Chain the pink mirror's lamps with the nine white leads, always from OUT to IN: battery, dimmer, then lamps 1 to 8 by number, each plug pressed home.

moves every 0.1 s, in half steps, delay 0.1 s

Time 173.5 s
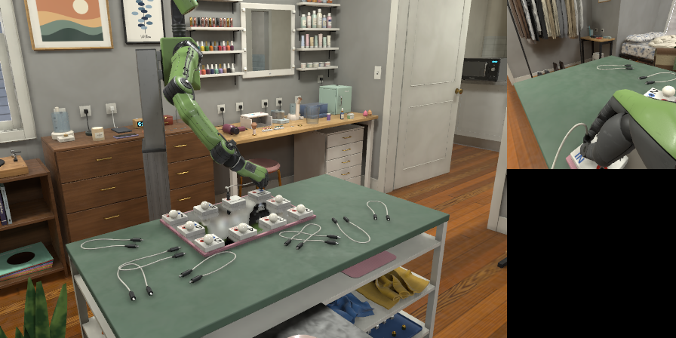C517 R503629622519583552594500465000t517536624i517558625m507545562r490543555e428539630

R497506503t500513495i502486495
R495508504500502500500t500514495
R494508502t500515494i502485494
R496506501t500514495i502484494
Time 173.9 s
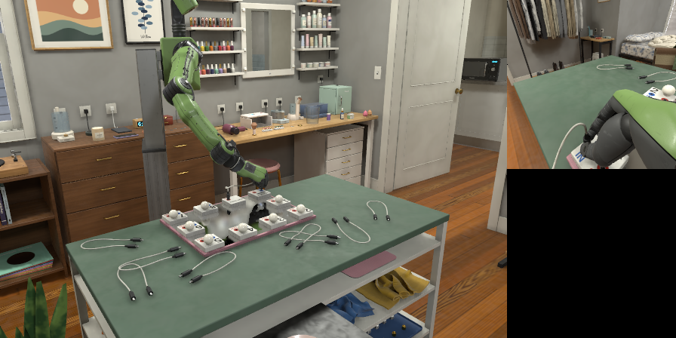C517 R503630623519583552594500465000t518537624i517558625m507545562r490543555e428539630

hold
hold
R496508501
R493510501
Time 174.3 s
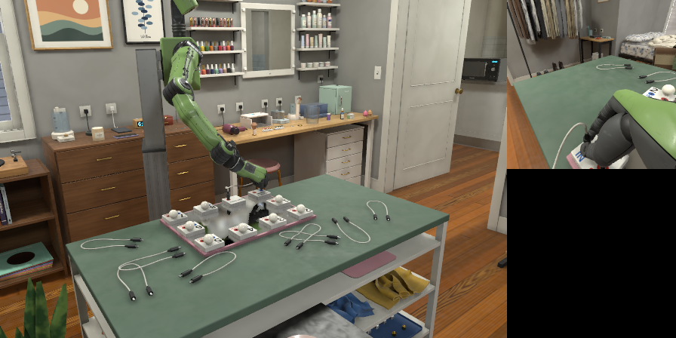C517 R503630623520583552593500464000t518537623i516558625m507545562r490543555e428539630

hold
hold
Rt498514495
hold
